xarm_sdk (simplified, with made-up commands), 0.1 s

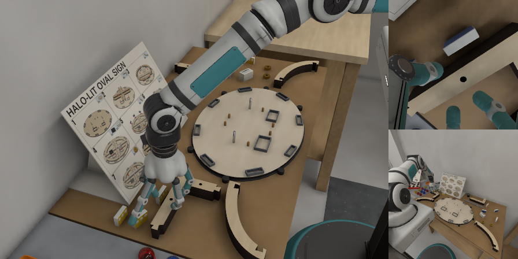R 629 401 61, 0 0 -100, -100 10 0, 48, tips 0 -32 147, 113 -36 129, 19 26 147, -19 26 146, -113 -37 129. Base. Camera 377 1045 786, 22 -77 -60, -96 -27 -1
arm.set_servo_cartesian([629.1, 401.1, 60.6, -179.8, -0.1, -95.7])
arm.set_gripper_position(261)
arm.move_thumb(0.0, -32.1, 146.8)
arm.move_index(113.0, -36.5, 129.1)
arm.move_middle(19.1, 26.1, 146.7)
arm.move_ring(-18.9, 26.1, 146.5)
arm.move_little(-113.0, -36.5, 129.1)
base.move(0.0, 0.0, 0.0)

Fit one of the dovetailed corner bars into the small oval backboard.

arm.set_servo_cartesian([629.9, 399.3, 59.7, -179.8, -0.1, -95.7])
arm.set_gripper_position(259)
arm.move_thumb(0.0, -32.7, 146.1)
arm.move_index(113.1, -36.4, 129.2)
arm.move_middle(19.2, 26.0, 147.1)
arm.move_ring(-19.1, 26.1, 146.7)
arm.move_little(-113.1, -36.4, 129.2)
